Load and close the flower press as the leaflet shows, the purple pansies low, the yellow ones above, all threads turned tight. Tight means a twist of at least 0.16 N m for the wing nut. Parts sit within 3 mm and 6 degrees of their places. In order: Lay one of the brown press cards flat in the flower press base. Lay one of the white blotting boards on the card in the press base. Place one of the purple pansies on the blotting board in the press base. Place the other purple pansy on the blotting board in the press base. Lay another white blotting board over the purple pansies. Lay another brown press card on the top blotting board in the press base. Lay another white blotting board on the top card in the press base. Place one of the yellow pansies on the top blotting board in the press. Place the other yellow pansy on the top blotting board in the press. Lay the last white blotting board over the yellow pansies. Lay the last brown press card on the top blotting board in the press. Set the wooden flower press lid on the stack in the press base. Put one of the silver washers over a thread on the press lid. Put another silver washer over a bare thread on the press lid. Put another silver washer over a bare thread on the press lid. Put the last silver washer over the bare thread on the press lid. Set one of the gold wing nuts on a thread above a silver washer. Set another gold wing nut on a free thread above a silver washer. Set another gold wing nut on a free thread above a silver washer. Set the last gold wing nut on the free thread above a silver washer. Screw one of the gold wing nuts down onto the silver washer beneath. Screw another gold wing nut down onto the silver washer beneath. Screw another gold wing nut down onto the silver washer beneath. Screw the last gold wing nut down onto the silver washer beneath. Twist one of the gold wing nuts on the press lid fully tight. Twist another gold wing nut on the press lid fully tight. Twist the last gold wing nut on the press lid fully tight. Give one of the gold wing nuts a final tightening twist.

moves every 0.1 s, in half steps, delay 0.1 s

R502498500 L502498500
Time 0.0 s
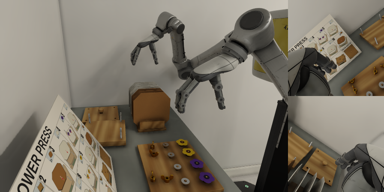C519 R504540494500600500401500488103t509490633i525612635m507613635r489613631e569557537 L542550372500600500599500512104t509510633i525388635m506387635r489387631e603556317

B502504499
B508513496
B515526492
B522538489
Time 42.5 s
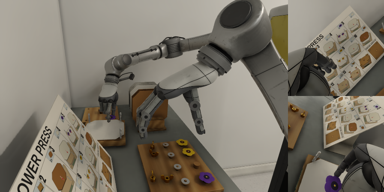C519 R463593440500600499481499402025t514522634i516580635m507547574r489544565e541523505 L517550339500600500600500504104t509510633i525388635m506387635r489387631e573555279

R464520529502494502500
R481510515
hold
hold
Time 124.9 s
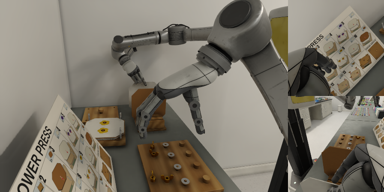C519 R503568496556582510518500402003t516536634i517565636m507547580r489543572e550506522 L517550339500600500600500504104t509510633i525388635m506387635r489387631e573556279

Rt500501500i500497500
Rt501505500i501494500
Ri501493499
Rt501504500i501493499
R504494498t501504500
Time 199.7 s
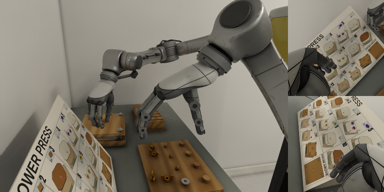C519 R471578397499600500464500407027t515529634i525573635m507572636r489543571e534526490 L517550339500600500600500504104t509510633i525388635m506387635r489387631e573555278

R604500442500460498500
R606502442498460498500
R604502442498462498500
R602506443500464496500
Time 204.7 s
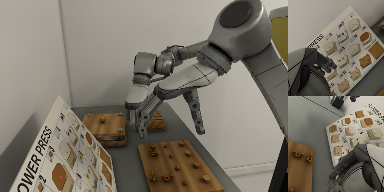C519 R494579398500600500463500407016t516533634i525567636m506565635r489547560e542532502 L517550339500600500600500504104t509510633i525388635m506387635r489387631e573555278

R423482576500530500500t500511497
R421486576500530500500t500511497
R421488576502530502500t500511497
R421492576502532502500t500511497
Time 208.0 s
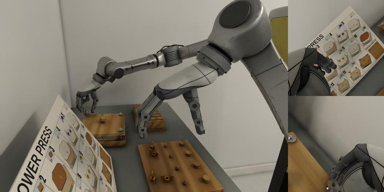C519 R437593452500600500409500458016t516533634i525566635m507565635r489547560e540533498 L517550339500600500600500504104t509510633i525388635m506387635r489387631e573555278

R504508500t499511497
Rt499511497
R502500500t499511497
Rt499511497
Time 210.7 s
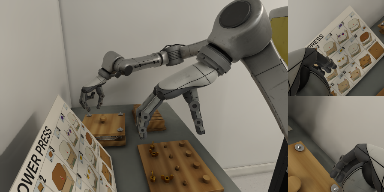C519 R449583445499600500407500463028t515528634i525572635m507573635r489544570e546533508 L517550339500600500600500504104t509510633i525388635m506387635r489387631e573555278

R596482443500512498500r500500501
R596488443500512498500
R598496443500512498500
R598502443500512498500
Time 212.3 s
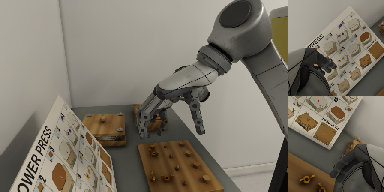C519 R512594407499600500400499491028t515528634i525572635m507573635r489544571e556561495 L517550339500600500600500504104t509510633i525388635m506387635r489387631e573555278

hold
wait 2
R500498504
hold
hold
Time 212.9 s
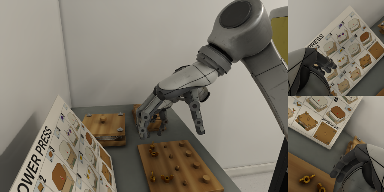C519 R512594408500600500400500491028t515528634i525572635m507573635r489544571e556560496 L517550339500600500600500504104t509510633i525388635m506387635r489387631e573555278

hold
R500514498
R498532496
R498544496502502500500
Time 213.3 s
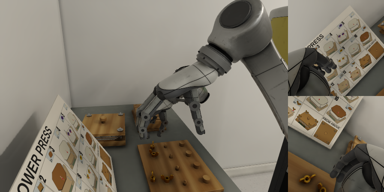C519 R512597407500600500400500491028t515528634i525572635m507573635r489544571e557562495 L517550339500600500600500504104t509510633i525388635m506387635r489387631e573555278

R500548498
R502542498
R502532500
R500516502
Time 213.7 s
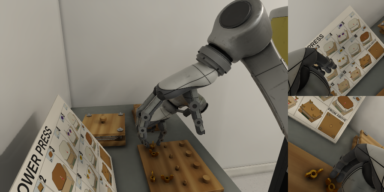C519 R511606407500600501400500492028t515528634i525572635m507573635r489544571e560565494 L517550339500600500600500504104t509510633i525388635m506387635r489387631e573555278

R502506502
Re496494502
hold
hold
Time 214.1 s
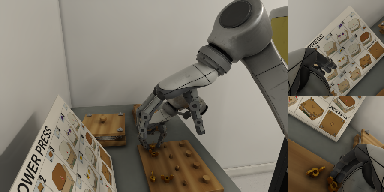C519 R511607407500600501400500492028t515528634i525572635m507573635r489544571e560565494 L517550339500600500600500504104t509510633i525388635m506387635r489387631e573555278

Rt500501500i500499500m500498500
Rt501504500i500495500m500495500
hold
Rt501504500i500495500m500495500
Rt500503500i500495500m500495500
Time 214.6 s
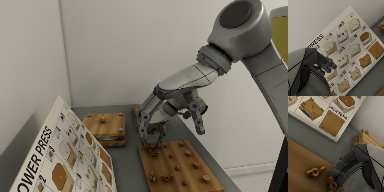C519 R511607407500600501400500492019t516532634i525568635m507568635r489544571e560565494 L517550339500600500600500504104t509510633i525388635m506387635r489387631e573555278

Rt500503500i500495500m500495500
Rt500503500i500495500m500495500
Rt501503500i500495500m500495500
Rt500499500m500495500
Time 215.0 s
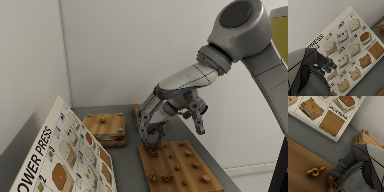C519 R511607407500600501400500492011t516535634i526562636m507562636r489544571e560565494 L517550339500600500600500504104t509510633i525388635m506387635r489387631e573555278

Rt500503499i500499499m500499499
Rt501509498i499498499m500498498r500500498
Rt501514496i499497498m499497497r500500497
R500496502t501512497i499495498r500500497
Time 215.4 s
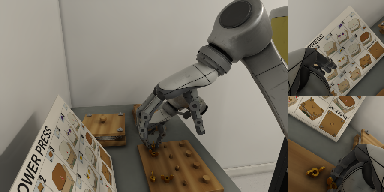C519 R511607407500600501400500492009t516536634i526561636m507561635r489544570e560565494 L517550339500600500600500504104t509510633i525388635m506387635r489387631e573555278

R500482502t501511497i499493498m500494498r500500497
R498466502500498500500t501510497m500495498r500500497
R480454507500488500500t501510497r500500497
R457446515498478500500t501510497r500501497
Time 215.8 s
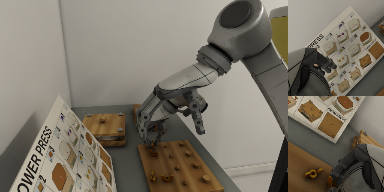C519 R511603407500600501400500491008t516537634i526561636m507561635r489544566e558562496 L517550339500600500600500504104t509510633i525388635m506387635r489387631e573555278

R435444523498470500500t501510497r500501497
R424446527498466500500t501510497r500501497e467424544
R420450530500464500500t501510497r500501497e469420542
R420454530500462500500t501511497e472424534
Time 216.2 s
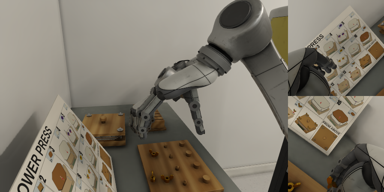C519 R497592412500600500405500469008t516536634i526561636m507560635r489545562e551547504 L517550339500600500600500504104t509510633i525388635m506387635r489387631e573555278

R424458527498466500500t500511497r500501499e478434526
R434466525498470500500t500511497e481444517
R451476520498478502500t500511497e487460509
R469484512498486502500t500511497
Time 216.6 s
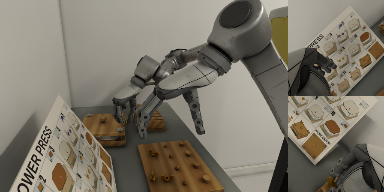C519 R481585417501600500415501447008t516536634i526561636m507560635r489546560e547535508 L517550339500600500600500504104t509510633i525388635m506387635r489387631e573555278

R486492507t500511497
Rt500511497m500496499
Rt500511497
Rt500511496
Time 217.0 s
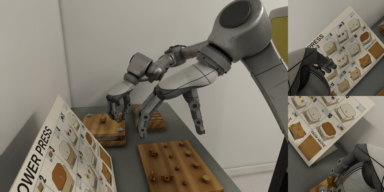C519 R478584418500600500417500444008t516537634i526561636m507561635r489546560e547534509 L517550339500600500600500504104t509510633i525388635m506387635r489387631e573555278

Rt500510497m500495498
Rt500510497
Rt500510497
Rt500510497
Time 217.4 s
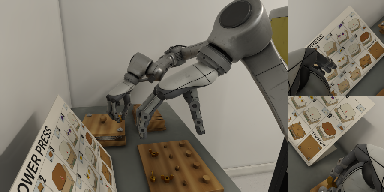C519 R478584418500600500417500444008t516536634i526561636m507561636r489546560e547534509 L517550339500600500600500504104t509510633i525388635m506387635r489387631e573555278

Rt500510497
Rt500510497
Rt500510497
Rt500510497
R502508500t500510497
R502522498t500510497
R502532500t500510497
R500530502t500510497i498493497
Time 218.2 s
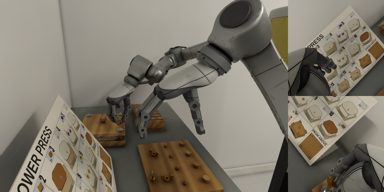C519 R478588418500600500417500444008t516536634i526561636m507561636r489546560e547536508 L517550339500600500600500504104t509510633i525388635m506387635r489387631e573555278

R502524500t500510497
R502516500t500511497
R502508500500508500500t500511497
R502502500500524500500t500511497i499494498m499496498
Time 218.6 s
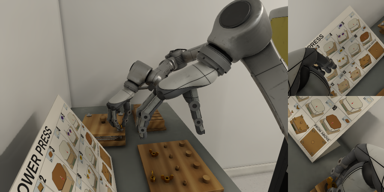C519 R478592418500600499416500445008t516536634i525560635m507560635r489546560e548539507 L517550339500600500600500504104t509510633i525388635m506387635r489387631e573555278

R502502500500534500500t500512496
R502502500500538500500t501512496i499495498
R502502500500538500500t500512497
R502502500500540500500t500511497
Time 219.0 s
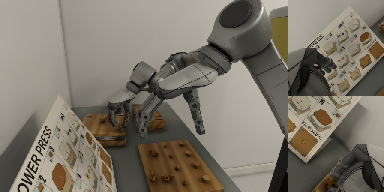C519 R478592418500600499405500468008t516535634i526560635m506560635r489546560e549545503 L517550339500600500600500504104t509510633i525388635m506387635r489387631e573555278

R504500500502532500500t500512497
R504498500t500512497m500497499
R502496500t500512497i499495499
R502494500t500512496m500496498
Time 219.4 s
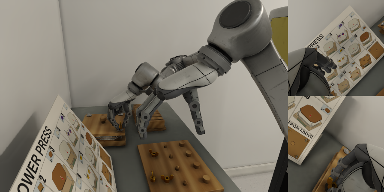C519 R478592418500600500402500482008t516536634i526560635m506560635r489546560e549547500 L517550339500600500600500504104t509510633i525388635m506387635r489387631e573555278

R502494500t500512496
Rt500511496
Rt500511497
Rt500511497
Rt500512497
Rt500506498i499497499m500498499
Rt500500499i500499500m500499500
Rt500499500i500501500m500501500
hold
Rt500499500i500501500m500501500
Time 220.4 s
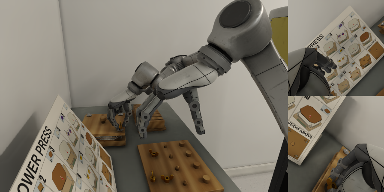C519 R478591418500600500402500482011t516534634i526561636m507562636r489546560e548547500 L517550339500600500600500504104t509510633i525388635m506387635r489387631e573555278

Ri500502500m500501500
Rt499496500i500505500m500506500
Rt499493500i500510500m500510500r500498505
Rt499495500i500509500r500499506
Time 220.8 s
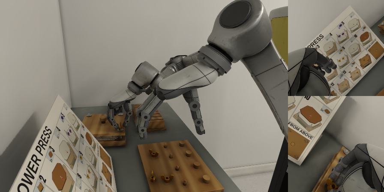C519 R478591418500600500402500482021t515530634i526567636m507568636r489545562e548547500 L517550339500600500600500504104t509510633i525388635m506387635r489387631e573555278

Rt500498500r500499506
Rt500501500r500499506
hold
hold
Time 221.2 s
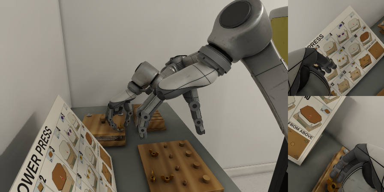C519 R478591418500600500402500482028t515528634i526573636m507572636r489544570e548547500 L517550339500600500600500504104t509510633i525388635m506387635r489387631e573555278

R502496502r500500501
R502490502
R502484500e494488500
R502474500e490482503
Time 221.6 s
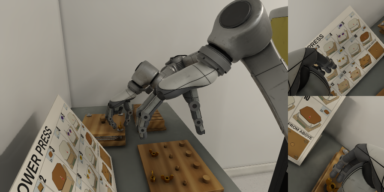C519 R478590418500600500402500482027t515529634i526573636m507572636r489544571e548546501 L517550339500600500600500504104t509510633i525388635m506387635r489387631e573555278

R502464500
R508452497500498500500
R517444489500494500500
R538448475500488500500
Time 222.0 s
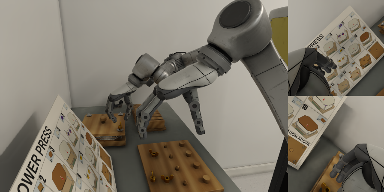C519 R480581417500600500402500480027t515529634i526573636m507572636r489544571e546541502 L517550339500600500600500504104t509510633i525388635m506387635r489387631e573555278

R565460455500478500500
R584480444500472500500
R590500439500468500500e497506488
R586522442500466500500
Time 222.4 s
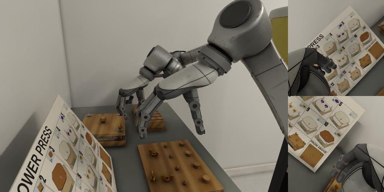C519 R495576406499600500407499462027t515529634i526573636m507572636r489544571e545541500 L517550339500600500600500504104t509510633i525388635m506387635r489387631e573555278

R578544446500464498500
R567560455500466498500
R550568466498472498500
R534562477498478500500
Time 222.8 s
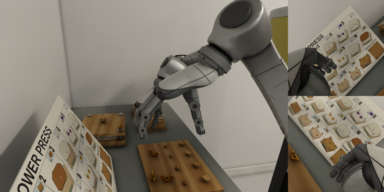C519 R509587396500600500419500442027t515529634i526573636m507572636r489544571e548548498 L517550339500600500600500504104t509510633i525388635m506387635r489387631e573555278

R521544488498484500500
R514524493
R506510498500498500500
hold
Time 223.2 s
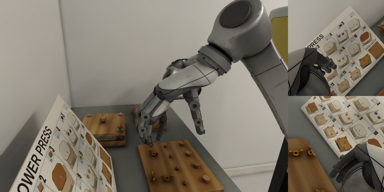C519 R512594394499600500423499436027t515529634i526573636m507572636r489544571e550552498 L517550339500600500600500504104t509510633i525388635m506387635r489387631e573555278

hold
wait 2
R502514502
R502532502500498498500
R504544502
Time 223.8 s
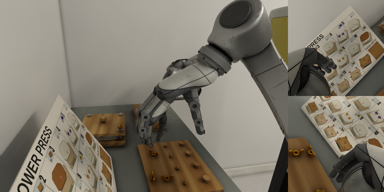C519 R512596395500600500423500436027t515529634i526573636m507572636r489544571e551553498 L517550339500600500600500504104t509510633i525388635m506387635r489387631e573555278

R502548502e512518499
R502542502
R502532502
R502516502
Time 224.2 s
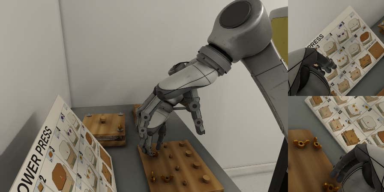C519 R512605395501600500424500435027t515529634i526573636m507572636r489544571e554557497 L517550339500600500600500504104t509510633i525388635m506387635r489387631e572555278

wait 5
R500498502
hold
hold
hold
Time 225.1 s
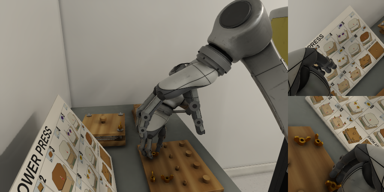C519 R512607395500600500424500435027t515529634i526573636m507572636r489544571e554557498 L517550339500600500600500504104t509510633i525388635m506387635r489387631e572555278

Rt501504500i500496500m500496500
Rt501505500i500494500m500494500
Rt501505500i500494500m500494500
Rt501504500i500494499m500494499
Rt501504500i500494499m500494499
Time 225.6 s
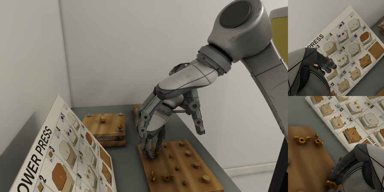C519 R512607395500600500424500435014t516534634i526565635m507565636r489544571e554557498 L517550339500600500600500504104t509510633i525388635m506387635r489387631e572555278

Rt501504500i500495500m500495500
Rt500499500i500496500m501500500
Rt500501500i499500500m500499500
Rt501507498i499499499m500497498
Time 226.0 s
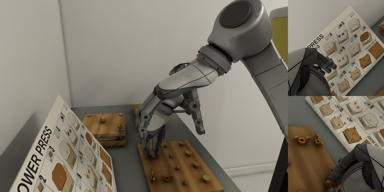C519 R512607395500600500424500435011t516535635i526561635m507563636r489544571e554557498 L517550339500600500600500504104t509510633i525388635m506387635r489387631e572555278

Rt501512497i499498499m499495498r500500497
R502490502t501511497i499496499
R502476502t501510497m500495498r500500497
R495460512500502500500t501509497i499495498r500500497
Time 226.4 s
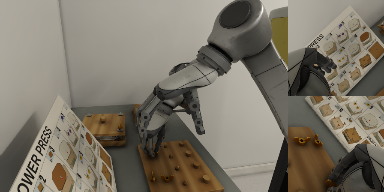C519 R512605395500600500424500435008t516537634i525562635m507562635r489544568e554556498 L517550339500600500600500504104t509510633i525388635m506387635r489387631e572555278

R482448531500506502500t501509497m500494497r500500497
R469442550500510500500t500510497r500500497
R461440567500512500500t501510497r500501497
R456444579502514500500t501511497r500501497e500444552
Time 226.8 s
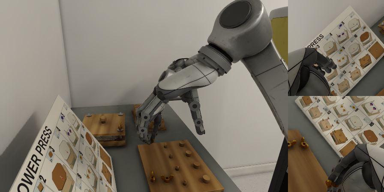C519 R506594405500600499420500440008t516537634i525561635m507562635r489544564e553548505 L517550339500600500600500504104t509510633i525388635m506387635r489387631e572555278

R452450584502516500500t500511497r500501497e504444552
R450456584500516500500t500511497r500501498e510448549
R448464586500516500500t500511497
R446468588502514502500t500511497r500501499
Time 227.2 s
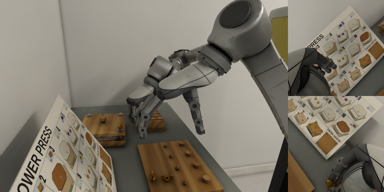C519 R495585422500600500414500450008t516537634i525562635m507562635r489546561e555537516 L517550339500600500600500504104t509510633i525388635m506387635r489387631e573555278

R446474588502514502500t500511497
R446482590500516502500t500511497
R448492590500516500500t500511497
R450500586500514500500t500511497
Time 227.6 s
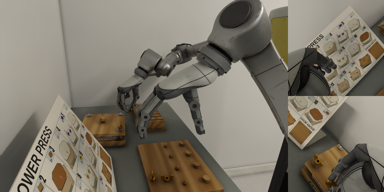C519 R483581441500600500409500459008t516537634i525561635m507562635r489546560e559531524 L517550339500600500600500504104t509510633i525388635m506387635r489387631e573555278

R455508575502514502500t500511497
R466512561502512502500t500511497e507492510
R477510540t500511497
R488504523500504500500t500511496
